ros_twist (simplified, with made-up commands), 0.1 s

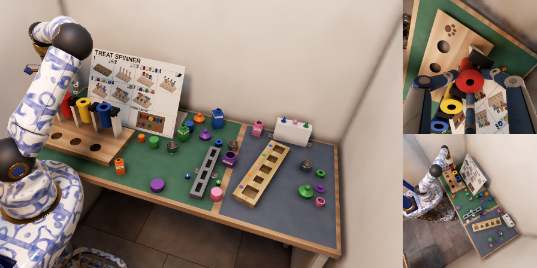R 476 188 167, 5 0 -100, 100 -3 5, 50, tips 0 -33 146, 29 17 147, -27 17 146. Base. Camera -297 -598 838, 73 20 -66, 31 -95 5

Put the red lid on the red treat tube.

twist: {linear: {x: 0.000, y: 0.000, z: 0.000}, angular: {x: 0.00, y: 0.00, z: 0.00}}
gripper: {position: 0.035}
thumb: {thumb_x: 0.000, thumb_y: 0.000, thumb_z: 0.000}
index: {index_x: 0.000, index_y: 0.000, index_z: 0.000}
middle: {middle_x: 0.000, middle_y: 0.000, middle_z: 0.000}
cmd_vel: {linear: {x: 0.000, y: 0.000}, angular: {z: 0.00}}
